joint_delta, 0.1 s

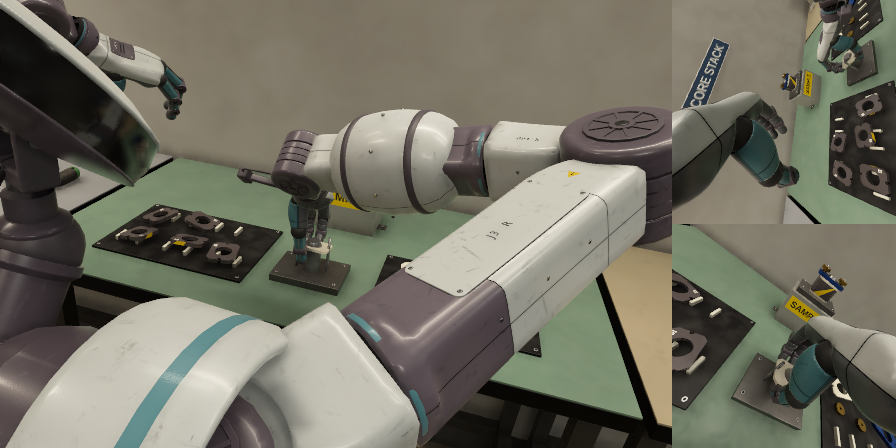R joints -29 144 67 119 61 -67 88, 734 -29 925, 7 0 -100, 99 7 7, 45, tips 22 22 153, 33 88 154, 9 87 154. L joints 101 58 -24 126 68 -90 -8, 683 296 1144, 50 27 -82, -65 75 -15, 68, tips 22 -14 153, 30 -102 155, 6 -102 155. Torso joints 287. Base. Camera -98 -341 1412, 86 27 -44, 34 -94 9

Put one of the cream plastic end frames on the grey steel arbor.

R501500502495507502495490t499503501i501504501m500504501 L499500500500499501500501t500500500i500500500m500500500 B500500500
